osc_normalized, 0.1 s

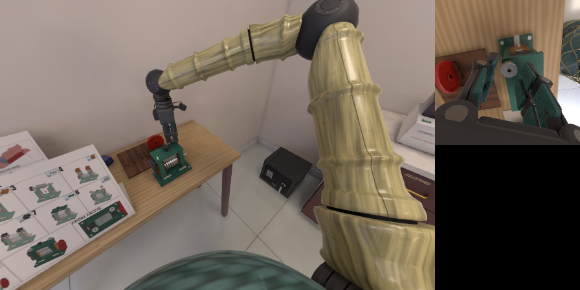R 696 63 965, 0 1 -100, -100 -2 0, 38. Camera 133 -19 1361, 74 -17 -65, -23 -97 0

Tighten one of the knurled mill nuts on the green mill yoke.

[0.000, -0.008, -0.003, 0.002, -0.003, 0.305, 0.26]
